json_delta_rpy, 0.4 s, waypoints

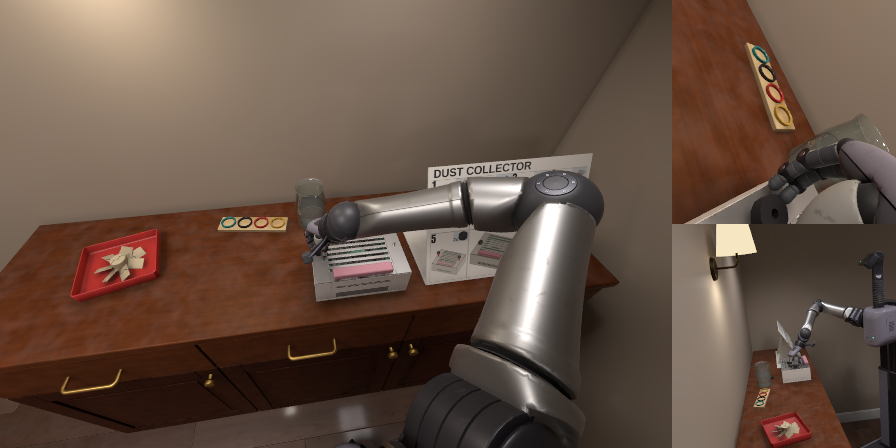R 498 -246 957, 1 0 -100, 100 -3 1, 34, tips 13 16 104, 20 63 106, 6 62 105, -8 34 55. Base. Head -33 46. Camera 118 -47 1485, 58 -38 -72, -55 -83 0

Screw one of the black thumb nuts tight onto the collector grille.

{"arm": {"position": {"x": -0.2, "y": -0.8, "z": -0.7}, "rotation": {"roll": -0.1, "pitch": 0.7, "yaw": -0.4}, "grip": 0.30, "thumb": {"thumb_x": 0.0, "thumb_y": 5.0, "thumb_z": 0.0}, "index": {"index_x": 0.0, "index_y": -6.0, "index_z": 0.0}, "middle": {"middle_x": 0.0, "middle_y": -5.0, "middle_z": 0.0}, "ring": {"ring_x": 0.0, "ring_y": 0.0, "ring_z": -0.1}}, "base": {"forward": 0.1, "left": 0.2, "turn_left": 0.0}}
